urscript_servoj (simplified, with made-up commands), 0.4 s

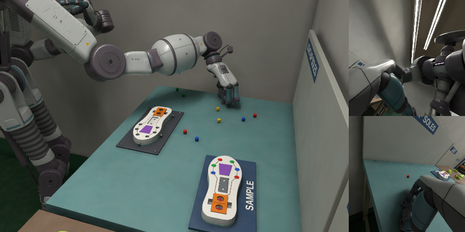R joints 47 4 -32 61 -17 -99 102, 800 -161 -1, 9 -2 -100, 18 -98 3, 16, tips 24 32 133, 26 84 135, 8 54 93. L joints -8 13 -6 133 127 -93 0, 163 39 345, -87 -49 1, -40 72 -57, 119, tips 21 13 152, 30 -130 154, 6 -130 154. Torso joints 568. Base. Camera 395 -1182 525, 16 86 -48, 99 -17 1
right: servoj([0.8122, 0.0701, -0.5578, 1.0712, -0.2885, -1.7331, 1.7753])
right: rq_move(220)
right: set_thumb([0.024, 0.032, 0.133])
right: set_index([0.026, 0.084, 0.135])
right: set_middle([0.008, 0.054, 0.093])
left: servoj([-0.1476, 0.2326, -0.1054, 2.3269, 2.2106, -1.6233, 0.0060])
left: rq_move(0)
left: set_thumb([0.021, 0.013, 0.152])
left: set_index([0.030, -0.130, 0.154])
left: set_middle([0.006, -0.130, 0.154])
set_torso([0.568])
set_base([0.000, 0.000, 0.0000])

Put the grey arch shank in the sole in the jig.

right: servoj([0.8123, 0.0714, -0.5581, 1.0746, -0.2897, -1.7352, 1.7744])
right: rq_move(240)
right: set_thumb([0.024, 0.039, 0.132])
right: set_index([0.027, 0.078, 0.134])
right: set_middle([0.008, 0.054, 0.087])
left: servoj([-0.1466, 0.2325, -0.1054, 2.3277, 2.2105, -1.6231, 0.0063])
